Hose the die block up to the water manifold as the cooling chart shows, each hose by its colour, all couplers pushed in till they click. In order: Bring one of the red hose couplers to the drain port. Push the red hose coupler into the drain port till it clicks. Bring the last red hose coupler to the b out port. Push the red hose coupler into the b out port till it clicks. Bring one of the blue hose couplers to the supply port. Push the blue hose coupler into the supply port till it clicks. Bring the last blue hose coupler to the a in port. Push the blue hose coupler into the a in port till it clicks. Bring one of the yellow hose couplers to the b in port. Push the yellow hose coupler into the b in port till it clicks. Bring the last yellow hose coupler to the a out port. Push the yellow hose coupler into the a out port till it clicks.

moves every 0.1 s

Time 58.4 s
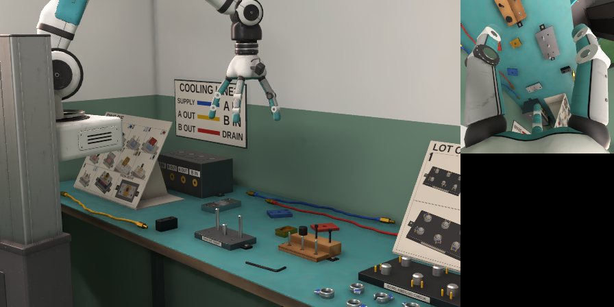C510 R509544666500600500419500559158t500410647i585472647m553573647r447573647l415472647e425431638

R499499499t500501500i498501500m499499500r501499500l502501500
Rt500504500i494502501m496495501r504495501l506502501
Rt500527507i482506505m489485505r511485505l518506505
Rt500528507i482506505m489485505r511485505l518506505
Rt500525505i482506504m489484504r511484504l518506504
Rt500513500i482506502m489484502r511484502l518506502
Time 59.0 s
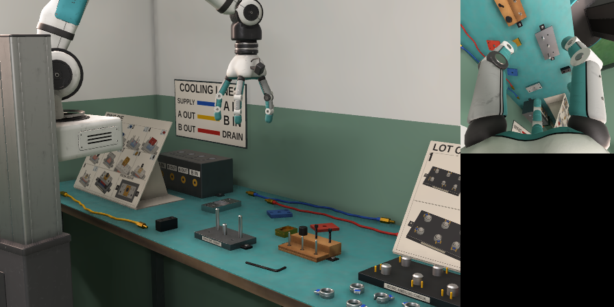C510 R509544666500600500419500559120t500438653i567478652m542557652r458557652l433478652e425431638

Rt500507499i482506501m490485501r510485501l517505501
Rt500507499i482506500m491488500r509488500l514505500
Rt500509498i482506499m493491499r507491499l510503499
Rt500511496i482506497m495494498r505494498l507502498
Rt500511496i482506497m496495498r504495498l506502498
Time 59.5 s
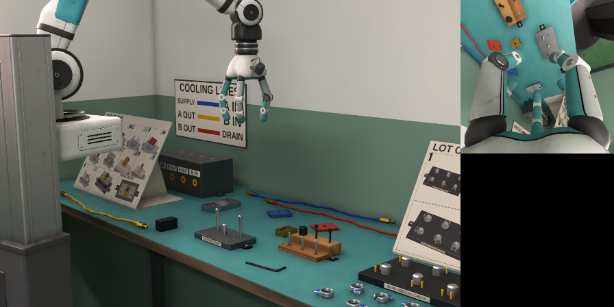C510 R509544666500600500419500559081t500452651i540487651m529540651r471540651l453485651e425431638

Rt500509496i483506496m497495498r503495498l506502498
Ri483505494m497495497r503495497l506502497
Ri484505493m497496497r503496497l505502497
Ri484505492m497496497r503496497l505502497
Ri485505491
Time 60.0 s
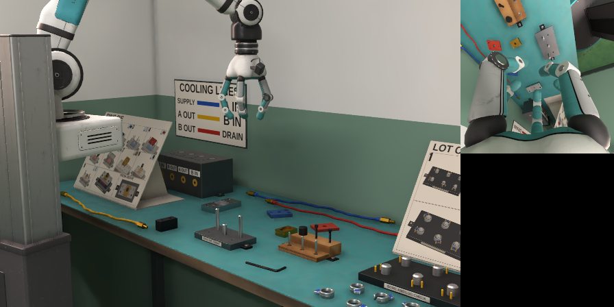C510 R509544666500600500419500559065t500461647i518494644m524533648r476533648l461487648e425431638

R499499499i486505490
Ri486505490
Ri487504489
Ri488504488
Ri489504488
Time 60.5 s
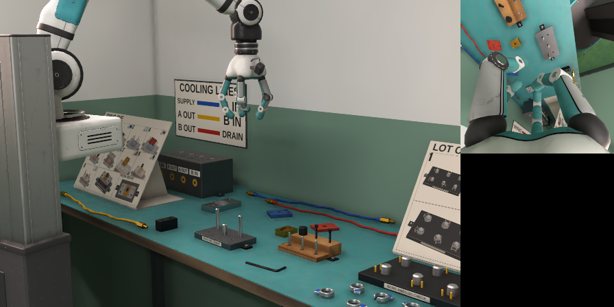C510 R509544666500600500419500559062t500461647i495502628m523531646r477531646l463488647e425431638

Ri490503487 B501501500
Ri490503486 B504507500
Ri491503486 B509518500
Ri493502486 B515530500
Ri496501489 B520541500
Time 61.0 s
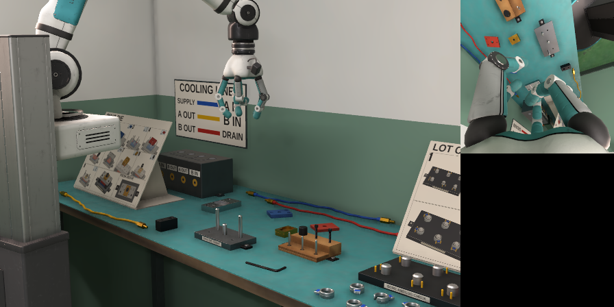C510 R506544672500600500419500559062t500461647i481506608m523531646r477531646l463488647e421431645

Ri498501491 B525549500
Ri499500493 B528554500
Ri500500494 B529556500
Ri501500494 B528555500
Ri501500495 B526551500
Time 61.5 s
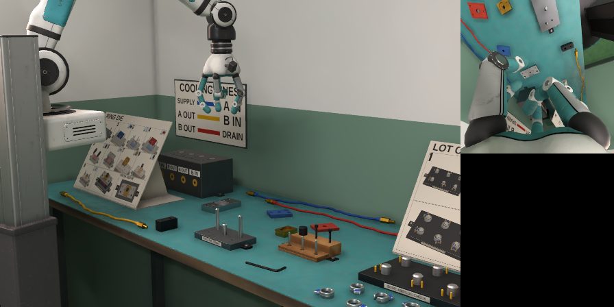C510 R491544702500600500419500559062t500461647i480507596m523531646r477531646l463488647e407431674

B523545500
R500499497 B518537500
B513527500
B507514500
hold
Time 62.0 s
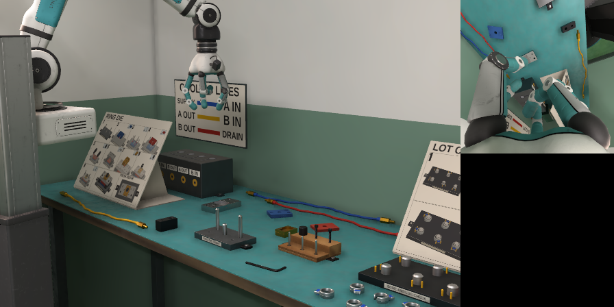C510 R482544719500600500419500559062t500461647i480507593m523531646r477531646l463488647e398431691

hold
hold
hold
hold
hold
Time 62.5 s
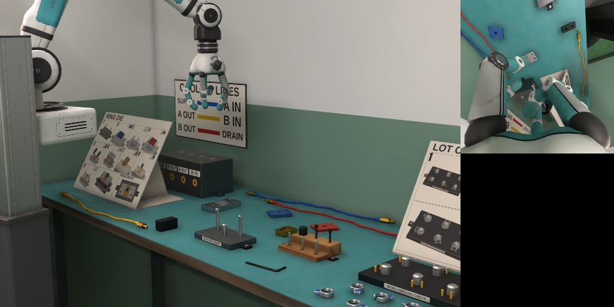C510 R483544718500600500419500559062t500461647i480507593m523531646r477531646l463488647e398431691

hold
hold
R499497499
R499492499e500492500
R499484499e501483500
R500477499e500478500
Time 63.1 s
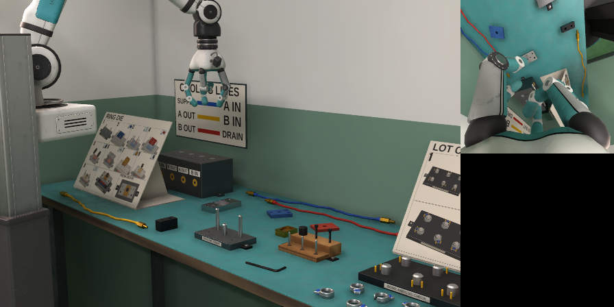C510 R482541718500600500419500559062t500461647i480507593m523531646r477531646l463488647e398428691

R500472499e498478499
R499473499e498479499
R499478499e500479500
R499479500e501479500
R500479500e500479500
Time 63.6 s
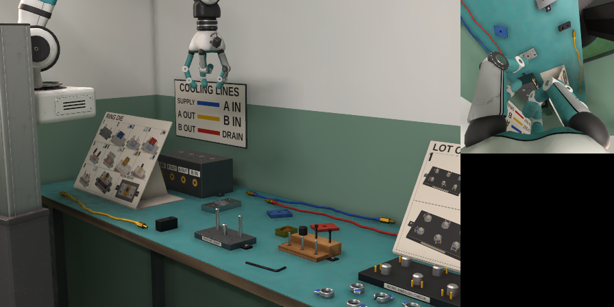C510 R483527718500600500419500559062t500461647i480507593m523531646r477531646l463488647e398416691

R499480499e500480500
R499483499e502481501
R499489499e503484501
hold
hold
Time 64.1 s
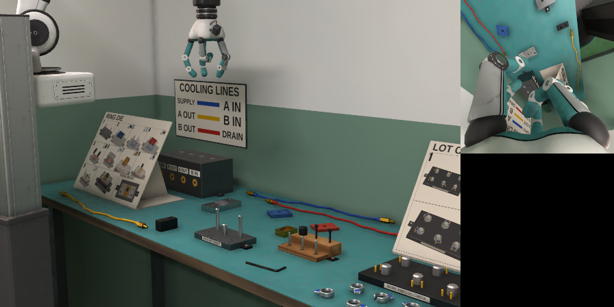C510 R482521718500600500419500559062t500461647i480507593m523531646r477531646l463488646e398408691

hold
hold
hold
Rt500502500m494492500r506492500l507502502
hold
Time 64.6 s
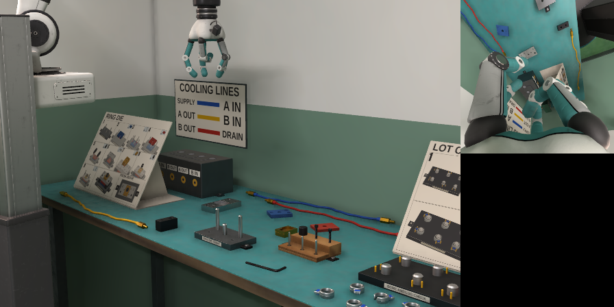C510 R483521718500600500419500559056t500462647i480507593m521528647r479528647l465489648e398408691

Rl516505494
Rl516505494
Rl516505493
Rl515505492
Rl514505491
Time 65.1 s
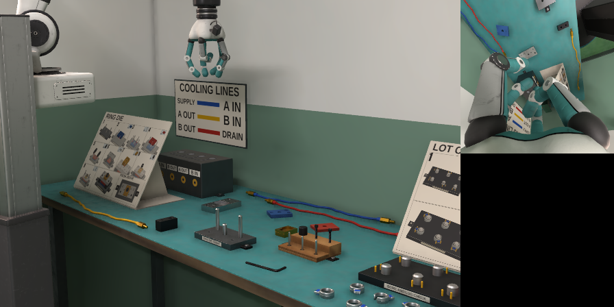C510 R483521718500600500419500559047t500463647i480507593m517523646r483523646l488496639e398408691

Rl514504490
Rl513504489
Rl512504489
Rl511504488
Rl510503487
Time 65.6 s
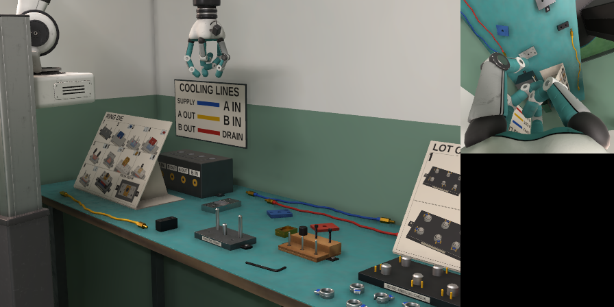C510 R483521718500600500419500559047t500463647i480507593m517523646r483523646l504501624e398408691

R498500501500501500500l510503487
R493502509500505500500l509503487
R486505518501511501500l508503486
R477509530501518501500l508503486
R471512538501523501500l508502486
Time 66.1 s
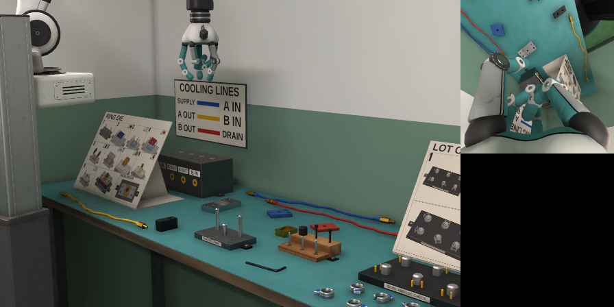C510 R477523726499600501430499571047t500463647i479507589m517523646r483523646l512504614e397408693

R467513543502525501500l507502486
R466514545503526501500l507502486
R466514546503527501500l507502486
R466514546503528501500l507502486
R465514545503528501500
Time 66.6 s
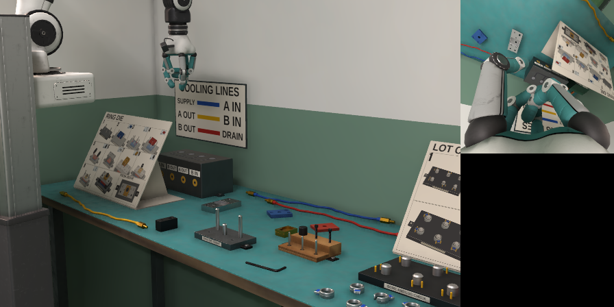C510 R459531751499600504472496596047t500463647i479507588m517523646r483523646l514505612e394408699

R465514545503527501500
R466514546503527500500
R466514546503527500500
R465514545503527500500
R466514545503528500500
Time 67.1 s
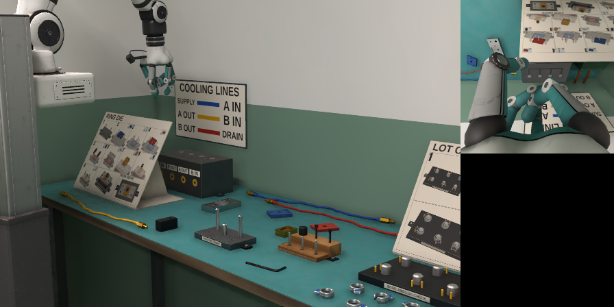C510 R438540778503600508527492596047t500463647i479507587m517523646r483523646l514505612e392410709

R466514546503528499500
R466514546503527499500
R467513544503526499500
R469512540503524499500
R475510533503520499500
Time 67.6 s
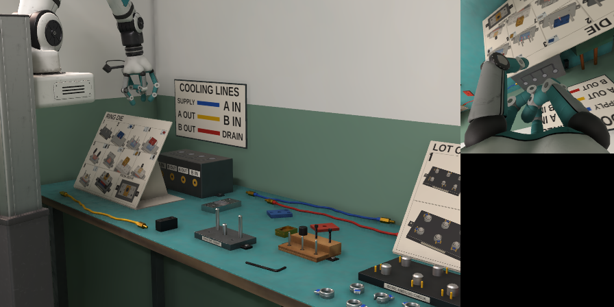C510 R421547802510599509567487573047t500463647i479507587m517523646r483523646l514505612e388416724

R482507523502515500500
R491503512501508500500
hold
hold
hold
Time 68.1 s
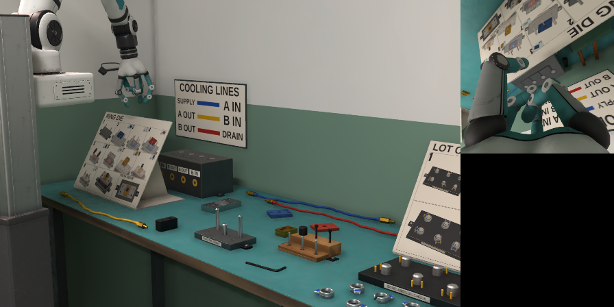C510 R417549807511599509575486565047t500463647i479507587m517523646r483523646l514505612e387418729

hold
hold
R501499498
hold
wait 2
R498509500
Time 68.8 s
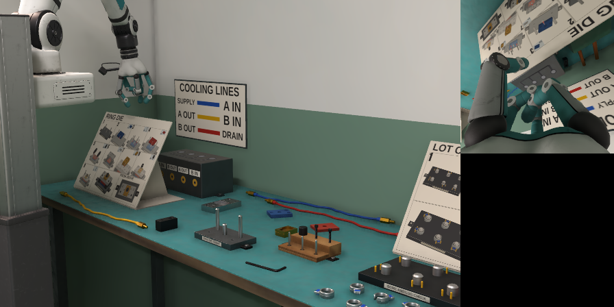C510 R417549807511599509575486565047t500463647i479507587m517523646r483523646l514505612e387418729

R496519501501501501500
R495526501
R495526499
R495523498
R497518497
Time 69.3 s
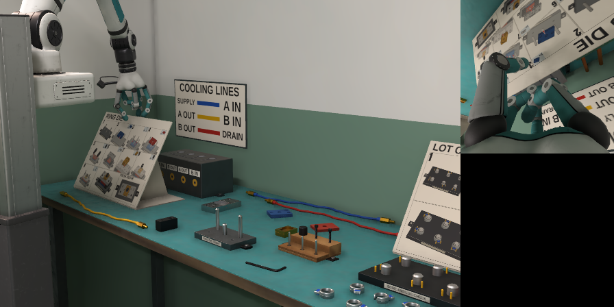C510 R415562807510599509575486564047t500463647i479507587m517523646r483523646l514505612e388424736

R499510497
hold
R500499498
hold
Rt500510500m495494501r505494501
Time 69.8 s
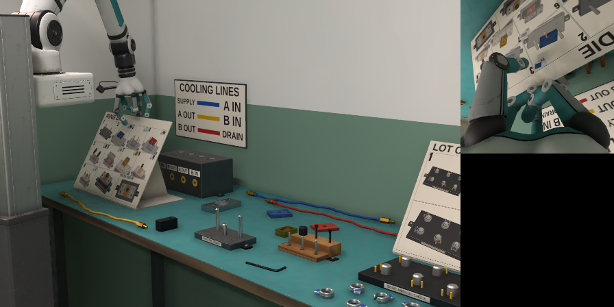C510 R414564807510599509575486564047t500464647i479507587m517523646r483523646l514505612e389425737

Rt500511503
Rt500512502m494492499r506492499
Rt500515499m492489496r508489496
Rt500519495m492489495r508489495
Rt500520493m492489494r508489494
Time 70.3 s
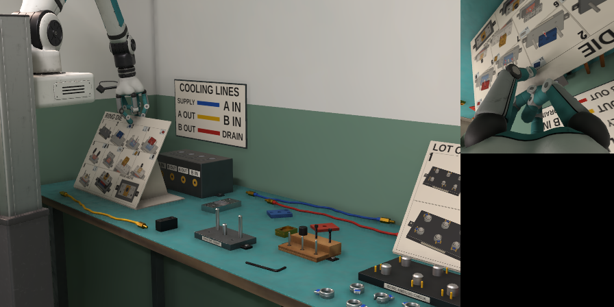C510 R414564807510599509575486564009t500488646i479507587m507511644r492511644l514505612e389425737

Rt500520491m492488493r508488493
Rt500521489m492488492r508488492
Rt500525483m492487491r508487491
Rt500524483
Rt500522484
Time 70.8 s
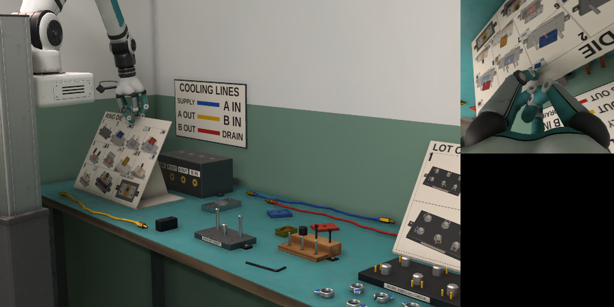C510 R414565807510599509575487565007t500493646i479507587m507512645r493512645l514505612e389425738

hold
Rt500520485m493485489r507485489
R499498498
R493495493502500498500
R486490486503500497500
R477485479504500495500
R470483473505500494500
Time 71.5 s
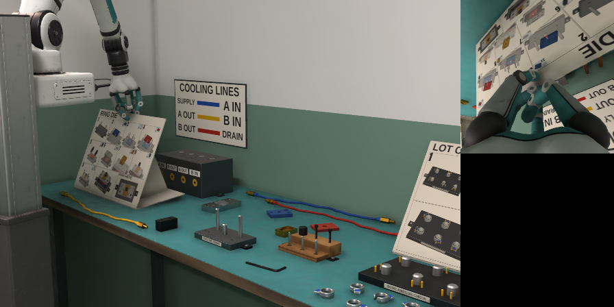C510 R409561802513598512575483564005t500494645i479507587m507512645r493512645l514505612e384420732

R467485471505500494500
R468486471505500495500
R474478476504500496500
R481467483503500497500
R490459490
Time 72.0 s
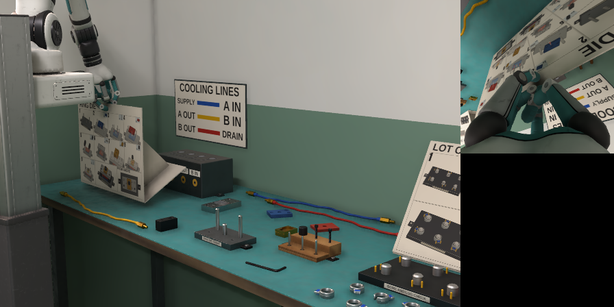C510 R394550790521596520573471562002t500495645i479507587m506509643r494509643l514505612e375409715

R498455496
R507455502
R514457506
R522464512
R530472517
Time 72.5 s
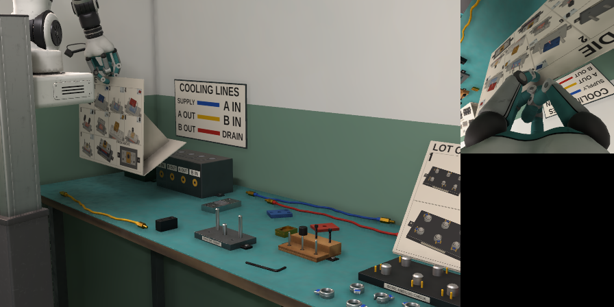C510 R398528791521596520573471562003t500495645i479507587m506510643r494510643l514505612e374405700

R536482520
R538489521
R539492522
R539492521
R539492521
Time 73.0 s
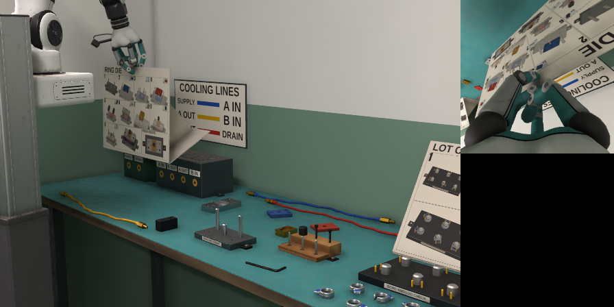C510 R416523803521596519573472562002t500495645i479507587m506510643r494510643l514505612e380408709

R539493521
R539493521
R539493521
R538497520
R534503518
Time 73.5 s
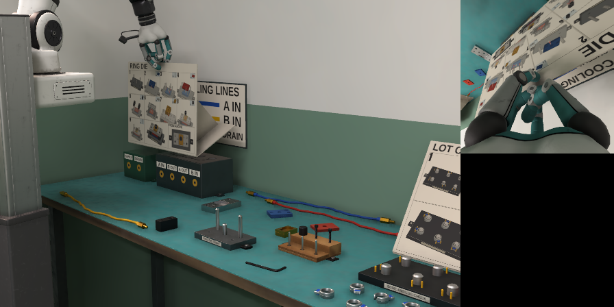C510 R439520816521596519573472562003t500495645i479507587m506510643r494510643l514505612e389414721

R522511511
R510515504
R502510500
hold
hold
